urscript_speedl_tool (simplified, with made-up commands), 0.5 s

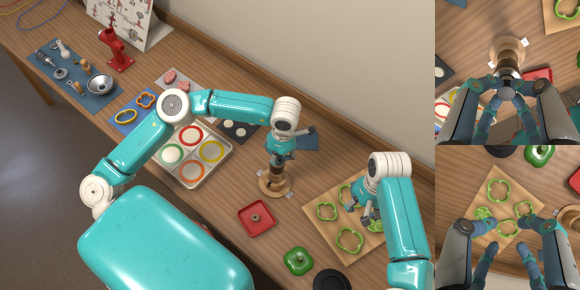R 319 921 350, 0 100 0, -36 0 93, 40, tips 0 -27 124, 27 0 123, 0 26 124, -27 0 124. L 124 970 529, 0 100 -1, 86 -1 -52, 19, tips 0 14 123, 16 0 123, 0 -18 123, -16 0 122. Base. Camera 1166, -5 86 51, 100 6 0

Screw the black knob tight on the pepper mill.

right: speedl(in_tool([0.000, 0.000, 0.000, 0.00, 0.00, 0.00]), a=5)
right: rq_move(174)
right: set_thumb([0.000, 0.000, 0.000])
right: set_index([0.000, 0.000, 0.000])
right: set_middle([0.000, 0.000, 0.000])
right: set_ring([0.000, 0.000, 0.000])
left: speedl(in_tool([-0.001, 0.000, 0.000, 0.01, 0.00, 1.10]), a=5)
left: rq_move(247)
left: set_thumb([0.000, -0.007, -0.005])
left: set_index([-0.010, -0.002, -0.008])
left: set_middle([0.000, 0.010, -0.010])
left: set_ring([0.009, -0.002, -0.007])
set_base([0.000, 0.000, 0.000])
